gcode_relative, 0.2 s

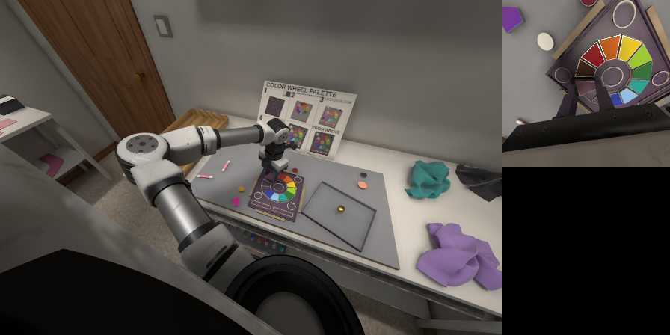R 663 164 815, 0 0 -100, -39 -92 0, 32. Base. Camera 239 36 1361, 59 30 -75, 46 -89 0

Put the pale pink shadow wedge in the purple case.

G91 G1 X-0.7 Y0.9 Z-6.7 A0.0 B0.0 C0.0 S26.1
